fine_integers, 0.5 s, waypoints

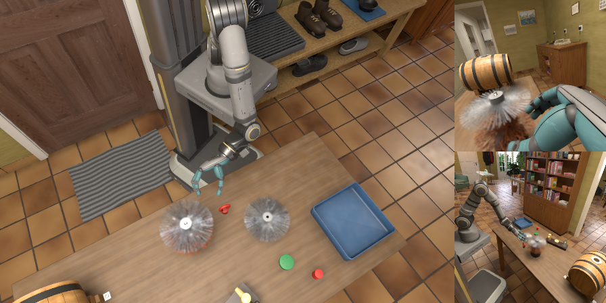R 287 -367 162, 48 -68 -55, -80 -59 3, 45, tips 13 10 105, 18 68 105, 4 68 105. Base. Camera 517 -577 956, -30 38 -87, 79 61 0
28681,-36735,16207,21787,-10796,11502,4527,1286,1030,10464,1764,6801,10533,365,6835,10515,0,0,0

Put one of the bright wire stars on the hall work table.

28021,-44117,19718,20919,-12913,10339,4326,1286,1131,10464,1763,6701,10533,365,6735,10515,-8,-6,0
